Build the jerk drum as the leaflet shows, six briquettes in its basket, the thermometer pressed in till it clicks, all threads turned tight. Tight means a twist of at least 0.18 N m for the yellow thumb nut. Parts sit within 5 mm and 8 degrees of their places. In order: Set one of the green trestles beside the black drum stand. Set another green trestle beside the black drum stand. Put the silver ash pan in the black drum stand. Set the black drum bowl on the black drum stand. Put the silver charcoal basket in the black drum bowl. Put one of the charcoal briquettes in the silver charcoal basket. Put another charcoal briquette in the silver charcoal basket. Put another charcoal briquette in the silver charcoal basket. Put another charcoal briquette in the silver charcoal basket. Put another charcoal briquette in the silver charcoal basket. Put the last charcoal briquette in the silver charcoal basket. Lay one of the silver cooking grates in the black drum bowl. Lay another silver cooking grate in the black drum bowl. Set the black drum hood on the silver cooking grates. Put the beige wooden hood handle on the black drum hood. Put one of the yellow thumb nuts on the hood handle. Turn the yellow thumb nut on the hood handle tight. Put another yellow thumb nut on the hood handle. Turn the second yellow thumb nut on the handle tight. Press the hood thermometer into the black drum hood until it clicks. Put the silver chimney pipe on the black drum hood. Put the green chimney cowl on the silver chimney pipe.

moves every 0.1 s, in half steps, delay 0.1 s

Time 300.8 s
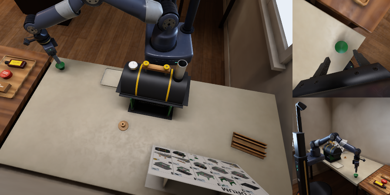C562 R368696414501600500444501583076e445603426

hold
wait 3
R502500500
hold
R504500500
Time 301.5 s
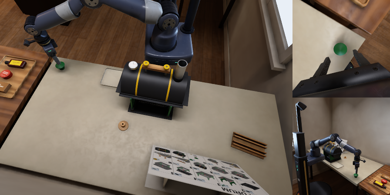C562 R367697414500600500444500583076e444605426

hold
hold
R500514498
R500532498
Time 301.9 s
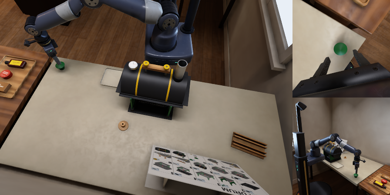C562 R368698414500600500444500583076e444605426

R502542498502500502500
R502542498
R502542498
R500538500
